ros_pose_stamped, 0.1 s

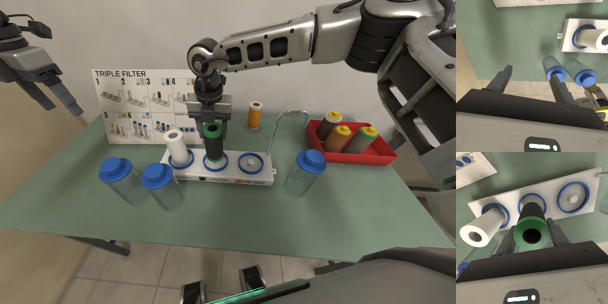R 474 -45 177, 0 0 -100, -29 -96 0, 59. L 518 307 292, 0 0 -100, -47 -89 0, 77. Base. Head -12 48. Camera 117 -16 490, 66 -14 -74, -21 -98 0
right_pose: {position: {x: 0.4738, y: -0.0452, z: 0.1773}, orientation: {x: -0.989, y: 0.146, z: 0.000, w: 0.001}}
right_gripper: {position: 0.0588}
left_pose: {position: {x: 0.5180, y: 0.3073, z: 0.2917}, orientation: {x: -0.971, y: 0.239, z: -0.002, w: 0.001}}
left_gripper: {position: 0.0775}
base: {forward: 0.0000, left: 0.0000, turn_left: 0.000}
head: {pan: -0.210, tilt: 0.836}

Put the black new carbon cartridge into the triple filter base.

right_pose: {position: {x: 0.4738, y: -0.0452, z: 0.1753}, orientation: {x: -0.989, y: 0.145, z: 0.000, w: 0.001}}
right_gripper: {position: 0.0487}
left_pose: {position: {x: 0.5179, y: 0.3073, z: 0.2917}, orientation: {x: -0.971, y: 0.239, z: -0.002, w: 0.001}}
